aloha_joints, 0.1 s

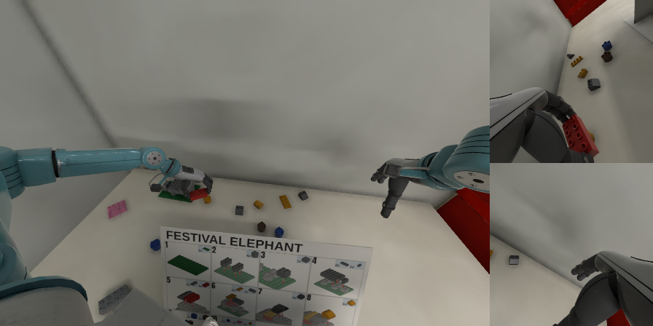R joints 99 47 -86 115 -121 81 -110, 526 -178 259, 0 0 -100, 100 0 0, 96, tips 15 -12 123, 21 106 124, 4 106 125. L joints 79 79 -96 102 102 -35 -34, 451 363 85, -1 0 -100, -70 71 1, 57, tips 15 -11 124, 24 -83 126, 6 -83 125. Torso joints 302. Base. Camera 148 34 586, 70 30 -65, 40 -92 0
[1.375, 1.378, -1.667, 1.785, 1.787, -0.603, -0.594, 0.60, 0.015, -0.011, 0.124, 0.024, -0.083, 0.126, 0.006, -0.083, 0.125, 1.734, 0.817, -1.496, 2.011, -2.111, 1.415, -1.920, 1.00, 0.015, -0.012, 0.123, 0.021, 0.106, 0.124, 0.004, 0.106, 0.125, 0.302, 0.000, 0.000, 0.000]

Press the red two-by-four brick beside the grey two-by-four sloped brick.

[1.433, 1.401, -1.703, 1.798, 1.502, -0.555, -0.114, 0.44, 0.017, -0.042, 0.118, 0.023, -0.067, 0.124, 0.005, -0.067, 0.121, 1.733, 0.816, -1.497, 2.011, -2.112, 1.415, -1.919, 1.00, 0.015, -0.012, 0.123, 0.021, 0.106, 0.124, 0.004, 0.106, 0.125, 0.302, 0.000, 0.000, 0.000]
